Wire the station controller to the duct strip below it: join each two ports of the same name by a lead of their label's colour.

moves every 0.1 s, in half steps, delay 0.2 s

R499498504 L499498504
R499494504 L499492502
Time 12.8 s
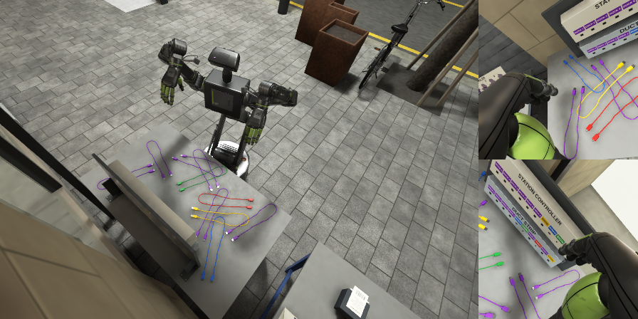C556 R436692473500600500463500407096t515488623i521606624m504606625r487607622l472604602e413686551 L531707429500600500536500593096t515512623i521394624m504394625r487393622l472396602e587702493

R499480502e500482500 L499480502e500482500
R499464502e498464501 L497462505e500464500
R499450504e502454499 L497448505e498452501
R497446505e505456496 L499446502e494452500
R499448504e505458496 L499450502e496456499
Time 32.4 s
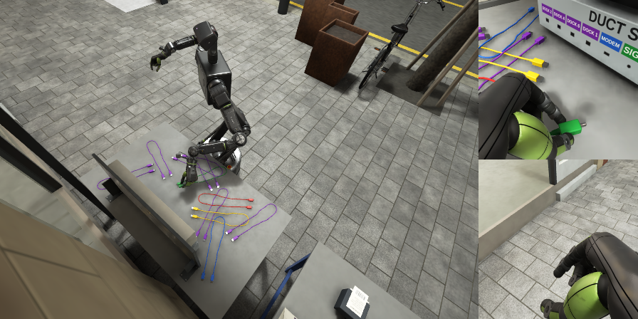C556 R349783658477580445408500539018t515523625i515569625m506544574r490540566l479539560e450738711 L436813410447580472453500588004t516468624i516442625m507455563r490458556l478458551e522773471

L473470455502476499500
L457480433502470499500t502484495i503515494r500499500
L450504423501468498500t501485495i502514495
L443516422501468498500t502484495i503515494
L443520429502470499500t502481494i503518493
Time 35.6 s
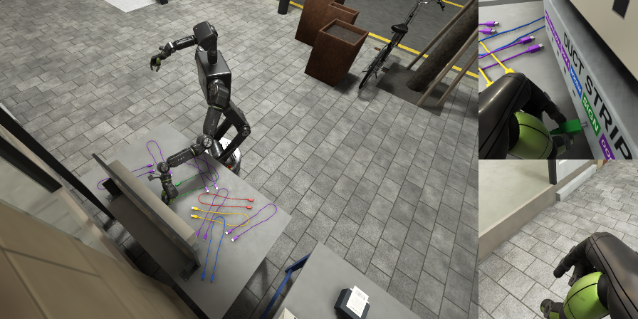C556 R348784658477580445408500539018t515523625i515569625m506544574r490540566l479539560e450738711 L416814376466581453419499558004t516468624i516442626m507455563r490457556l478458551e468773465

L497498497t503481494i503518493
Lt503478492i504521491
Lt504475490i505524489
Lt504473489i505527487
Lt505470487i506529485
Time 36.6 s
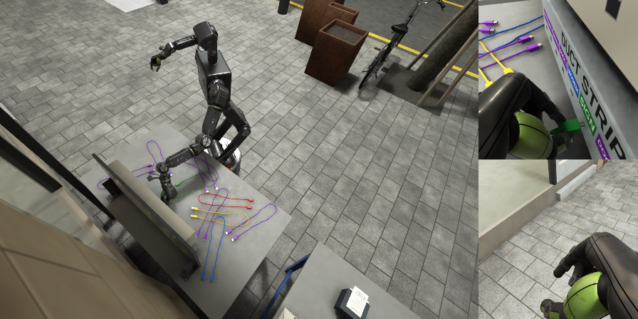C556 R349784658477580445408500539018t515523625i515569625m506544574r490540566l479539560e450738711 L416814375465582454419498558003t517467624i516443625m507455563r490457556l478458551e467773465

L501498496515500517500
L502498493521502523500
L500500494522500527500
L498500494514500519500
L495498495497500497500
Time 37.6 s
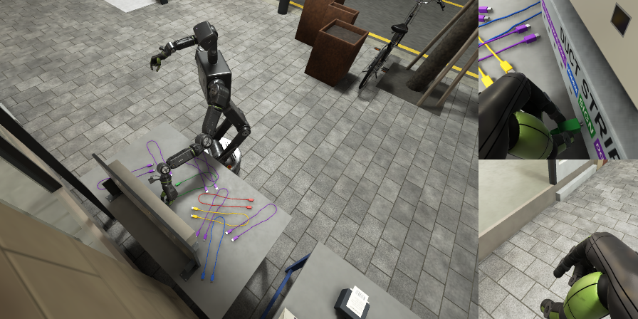C556 R349784658477580445408500539018t515523625i515569625m506544574r490540566l479539560e450738711 L415814375463582457419495558003t518467624i516442625m507455563r490457556l478458551e466772465

L492496494501502504500
L494498493510502514500
L494498493507500511500t502472488i506530485
L493500496502500506500
hold
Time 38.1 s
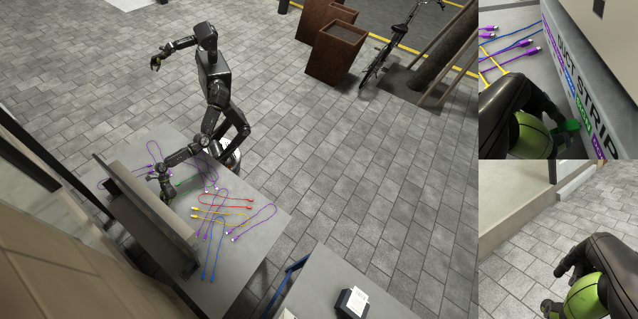C556 R349783658477580444408500539018t515523625i515569625m506544574r490540566l479539560e450738711 L415813375467582454419499558003t518466624i516442625m507455563r490457556l478458551e465772465

hold
hold
hold
hold
hold
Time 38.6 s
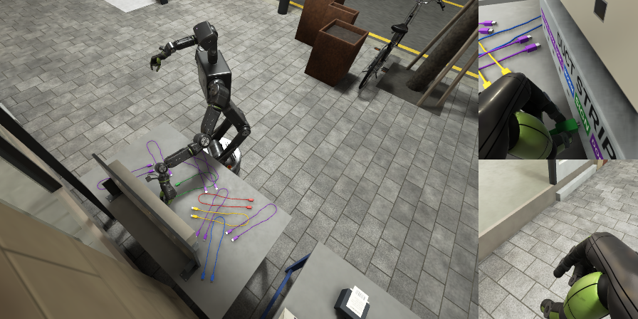C556 R349783658477580445408500539018t515523625i515569625m506544574r490540566l479539560e450738711 L414813375466582454419498558003t515466624i516442626m507455563r490457556l478458551e465772465

hold
L494500493499502502500
L492500492500502506500
L489500491
L487500491502500506500t507473488
hold
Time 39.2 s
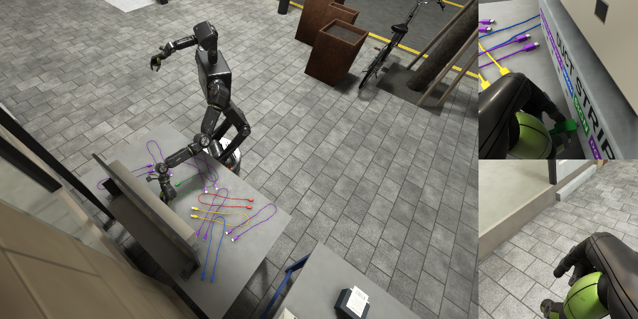C556 R349783658477580444408500539018t515523625i515569625m506544574r490540566l479539560e450738711 L414813374464581454419497558002t514466624i516442626m507455563r490457556l478458551e465772465

hold
hold
hold
L488498493506502498500
L485496490510502497500
L485496492t509473488
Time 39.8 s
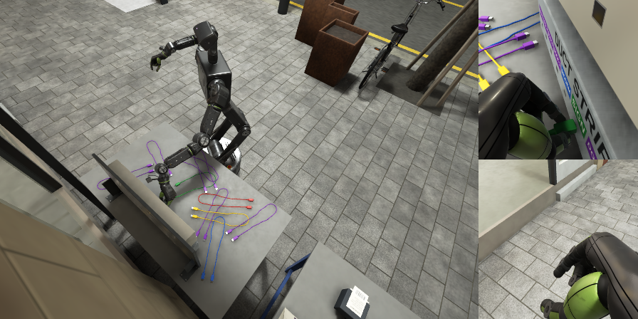C556 R349783658477580444408500539018t515523625i515569625m506544574r490540566l479539560e450738711 L414813373463581455419495558002t514466623i516441626m507455563r490457556l478458551e464771465

L486498494502502501500
L486498495
hold
hold
L495498497t509480493i505524490
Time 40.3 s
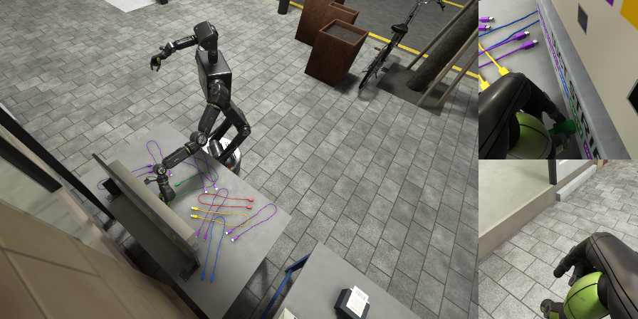C556 R349783658477580444408500539018t515523625i515569625m506544574r490540566l479539560e450738711 L414813373465584459419494558002t513465623i516441626m507455563r490457556l478458551e460767464

L502498499t503493498i501509497
L502498499t500501500i500499500
L502496501t500503500i500497500
L513480517t500505500i500495500e540512493
L527464538t501511500i500489499m500502503r500502504l500502504
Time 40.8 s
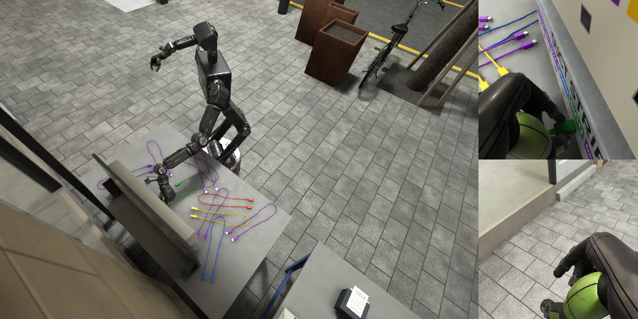C556 R348784658477580445408500539018t515523625i515569625m506544574r490540566l479539560e450738711 L414813373464584459419494559006t513467624i515438626m507455563r490457556l478458551e462769464

L540458564t501508501m500501503r500501504l500501503
L546458583t502505501i500495500m500501508r500502507l501502506
L545466596498502501500r500500504l501501503
L542478600498508501500m500500506r500500504l500500502
L539492605496516499500m499500504r500500502l500500502e597516515
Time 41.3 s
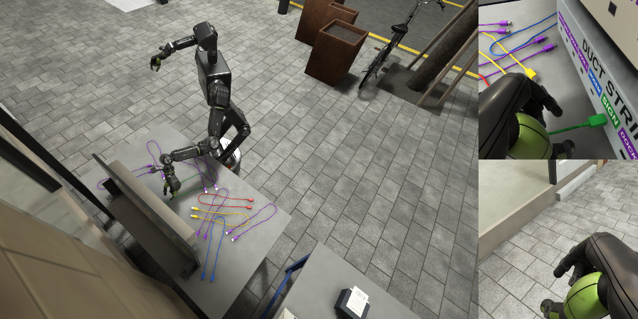C556 R349783658477580445408500539018t515523625i515569625m506544574r490540566l479539560e450738711 L422804391463583459420494559019t515477625i515429626m507457570r490459562l479460556e485776464

L535506606492524500500r500500502e601510520
L529528600492528500500e593510528
L522544589492528500500m500500501r500500501l501500502e577512533
L510556559494522500500r500501501e552514529
L498560530496516501500e527514522
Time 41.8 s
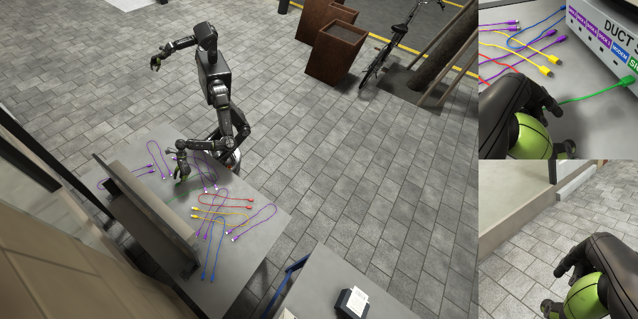C556 R349783658477580445408500539018t515523625i515569625m506544574r490540566l479539560e450738711 L430807416456581462432498573018t515477625i516429626m506457574r490459565l478461558e505779469

L494540510498508501500r500501501
hold
hold
hold
hold
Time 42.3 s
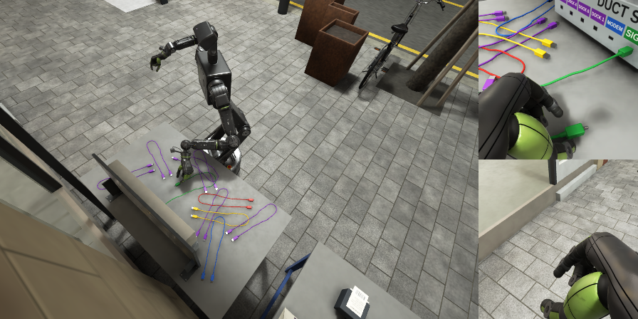C556 R349783658477580445408500539018t515523625i515569625m506544574r490540566l479539560e450738711 L429816422452580464440500580018t515477625i516429626m506457574r490460566l479460560e512782473

hold
L501500498
hold
hold
L499498498
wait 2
L493508489500502500500t501496499i500505499
L487518483t501486497i501514497m500500498r500499498l500500498
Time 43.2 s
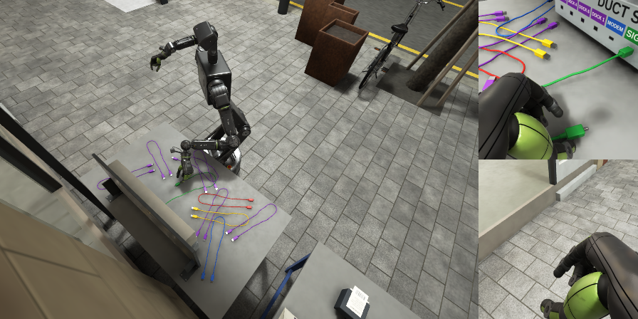C556 R349783658477580445408500539018t515523625i515569625m506544574r490540566l479539560e450738711 L429816422452580464439500580018t515477625i516429626m506457574r490460566l479460560e512782473

L488530487t500494499i500506499m500499500r500500499l500501500
L495536495t501485496i502514496m500500498r500500498l500500498
L500530500t500505501i499495501m500500501r500500501l500500501
L500518500m500500501
L501512502t499510503i498490503
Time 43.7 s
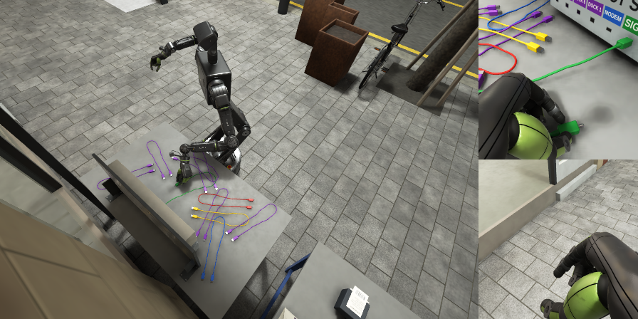C556 R349783658477580445408500539018t515523625i515569625m506544574r490540566l479539560e450738711 L427823419452580464440500580000t516464622i517442623m506457573r490460565l479461558e510785475

hold
Lt499502501i499499501
hold
Li500501500
L501502502500498500500i500501499
L499502504t499494500i500508499
Li500506500
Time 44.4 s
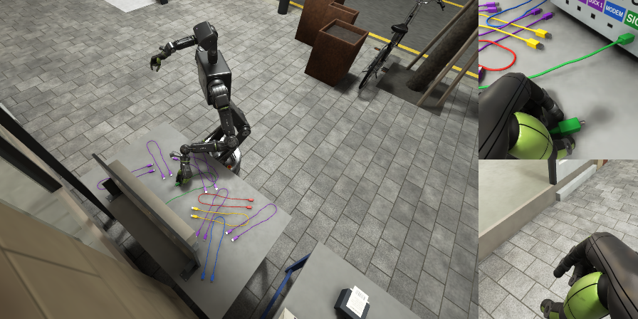C556 R349783658477580445408500539018t515523625i515569625m506544574r490540566l479539560e450738711 L427825419452580464440500580013t516473625i515433626m506456574r490460566l479461559e509785475

Lt499495500
Lt499494499i501505500
Lt499498500
Lt500488496i502512496m500500499r500500499l500500499
Lt501477491i504523490m500500497r500500497l500500497
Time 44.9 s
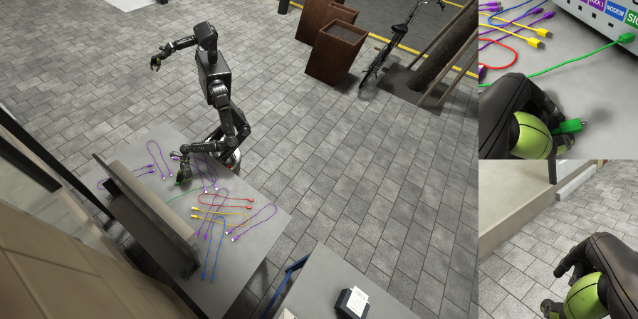C556 R349784658477580444408500539018t515523625i515569625m506544574r490540566l479539560e450738711 L427825420452580464439500580005t516468625i516440626m506456574r490460566l479461559e509786476

Lt503468485i506530484l501500497
Lt502469486i505529485m500500497r500500497
Lt502469486i506529485m500500497r500500497l501499498
Lt501476491i504523490m500500497l501499498
Lt500485495i502515494m500500497r500500497l500500498
